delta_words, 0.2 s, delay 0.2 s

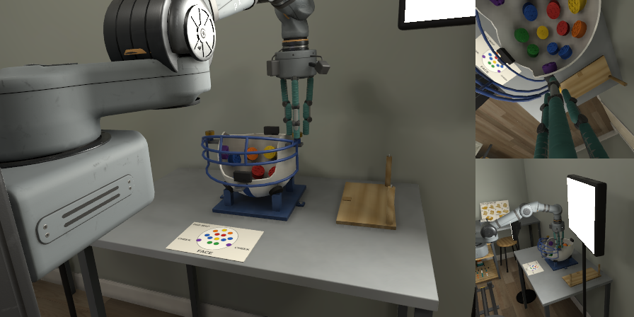R 140 206 902, 0 100 0, 23 0 97, 33. Base. Camera 437, -2 29 96, 100 7 0

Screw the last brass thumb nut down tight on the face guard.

R right 0 ccw 30 close 12
